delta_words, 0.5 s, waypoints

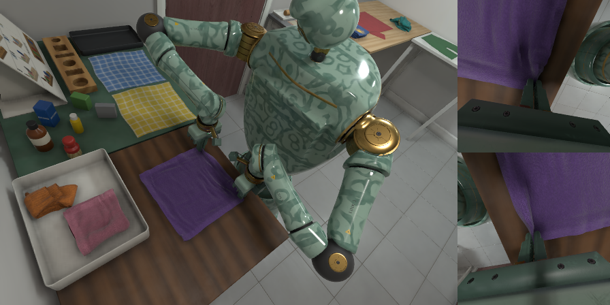R 46 701 559, -3 100 1, -78 -2 -63, 4. L 199 701 381, -4 100 -2, 77 4 64, 5. Base. Camera 716, 17 78 61, 98 -21 0

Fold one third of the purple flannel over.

R left 26 up 34 near 23 tipaway 4 tipright 4 close 4 L left 31 up 37 near 23 tipaway 3 tipright 4 close 5 B500499499
